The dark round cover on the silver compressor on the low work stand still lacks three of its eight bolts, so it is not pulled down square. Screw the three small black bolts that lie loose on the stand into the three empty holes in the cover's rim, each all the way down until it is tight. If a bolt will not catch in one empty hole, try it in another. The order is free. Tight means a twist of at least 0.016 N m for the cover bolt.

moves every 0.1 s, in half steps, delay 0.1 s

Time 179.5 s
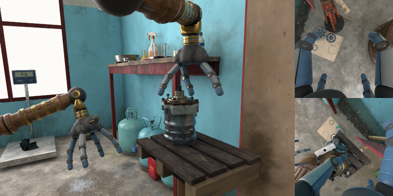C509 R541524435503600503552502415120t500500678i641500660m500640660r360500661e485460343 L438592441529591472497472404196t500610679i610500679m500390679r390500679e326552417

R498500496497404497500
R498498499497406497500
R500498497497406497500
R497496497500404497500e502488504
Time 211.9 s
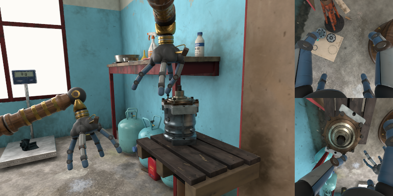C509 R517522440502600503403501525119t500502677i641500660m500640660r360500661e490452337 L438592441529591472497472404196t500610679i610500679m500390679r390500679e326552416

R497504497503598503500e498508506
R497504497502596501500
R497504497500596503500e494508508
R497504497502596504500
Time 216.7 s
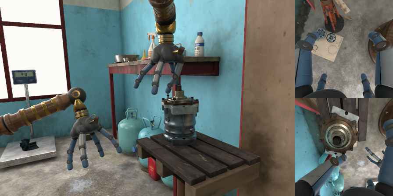C509 R518521440502600502405501532121t500500678i641500660m500640660r360500661e490451337 L438592441529591472497472404196t500610679i610500679m500390679r390500679e326552416

R497498497500410497500e499496502
R500498497498410496500
R500498497498410496500
R498502499500426497500
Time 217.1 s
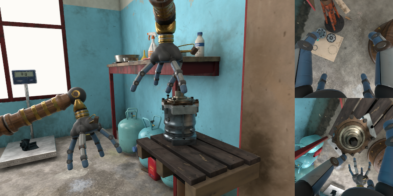C509 R518521440502600502407503463121t500500678i641500660m500640660r360500661e490450337 L438592441529591472497472404196t500610679i610500679m500390679r390500679e326552416

R498508499500462500500
R500510497500510500500
R500506497502556501500e497500503
R498504496503584503500
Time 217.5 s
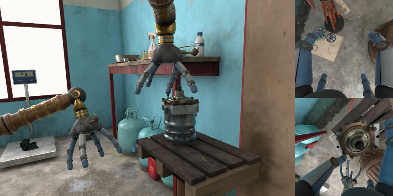C509 R518522440502600503417503445120t500501678i641500660m500640660r360500661e490451337 L438592441529591472497472404196t500610679i610500679m500390679r390500679e326552416

R498504496502594504500
R498504496500594503500
R497504497500594503500e494506510
R497504497502596504500
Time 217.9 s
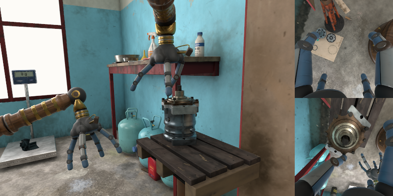C509 R518522440502600503400502508119t500501678i641500660m500640660r360500661e490452337 L438592441529591472497472404196t500610679i610500679m500390679r390500679e326552416

R498504496503596503500e499504504
R498504496500596503500
R498504496500598503500
R498504499502598504500e495510506
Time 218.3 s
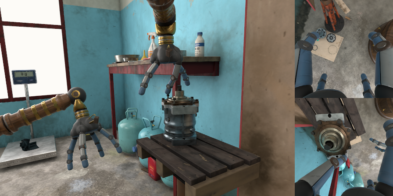C509 R518522440502600503430500572119t500502677i641500660m500640660r360500661e490452337 L438592441529591472497472404196t500610679i610500679m500390679r390500679e326551416

R497504497503596503500
R497504497502596501500e496506507
R497504497502598504500
R498504499502598504500e495508506
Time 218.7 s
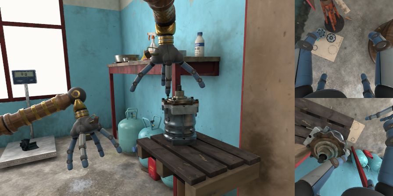C509 R518523440502600502505497600118t500502677i641500660m500640660r360500661e490453337 L438592441529591472497472404196t500610679i610500679m500390679r390500679e326551416

R500504497502596504500
R500502497502596501500
R498502496502598501500e498506506
R497504497502598504500
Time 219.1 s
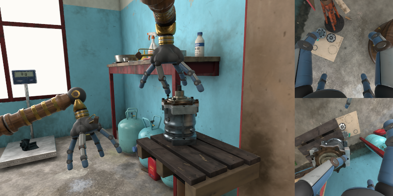C509 R518523440502600502571497570118t500503677i641500660m500640660r360500661e490454337 L438592441529591472497472404196t500610679i610500679m500390679r390500679e326552416

R498502499502596504500e495506503
R498502496503596503500
R498502496502598501500
R498502496500598503500e494510508
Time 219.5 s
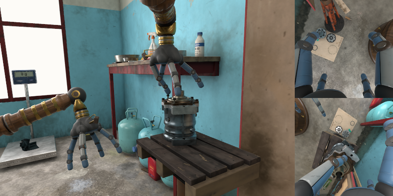C509 R518523440502600503600498505117t500503677i641500660m500640660r360500661e490455337 L438592441529591472497472404196t500610679i610500679m500390679r390500679e326552416

R498502499502596504500
R498502499503596503500
R497502497503598503500
R497502497502594501500
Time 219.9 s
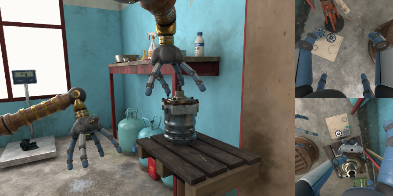C509 R518523440502600503577501437117t500503677i641500660m500640660r360500661e489457337 L438592441529591472497472404196t500610679i610500679m500390679r390500679e326552416

R497502497502564501500
R497502497500526500500
hold
hold
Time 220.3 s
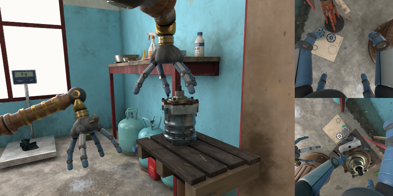C509 R518523440502600503548501413118t500503677i641500660m500640660r360500661e489459337 L438592441529591472497472404196t500610679i610500679m500390679r390500679e326552416

R498496499
R498490499500494500500e499488502
R497490497500460500500e503476500
R500492497498424499500e500480500
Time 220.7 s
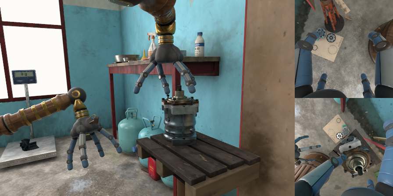C509 R517522440502600503554501416120t500500678i641500660m500640660r360500661e489458337 L438592441529591472497472404196t500610679i610500679m500390679r390500679e326552416

R500496497500408497500e500490503
R500498497500404497500
R500496497498404499500
R500498497497406497500
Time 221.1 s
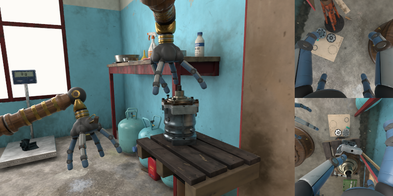C509 R517521440502600503596499470121t500500678i641500660m500640660r360500661e490455337 L438592441529591472497472404196t500610679i610500679m500390679r390500679e326552416

R498498499498406496500e498490506
R498498499500404497500
R500496497498404499500
R498500496497406497500e496494507
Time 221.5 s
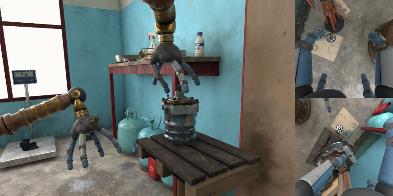C509 R517521440502600503591497542121t500500678i641500660m500640660r360500661e490454337 L438592441529591472497472404196t500610679i610500679m500390679r390500679e326552416

R497500497498406496500
R500498497500406497500
R501496498498406499500
R500498497497406497500e495494506
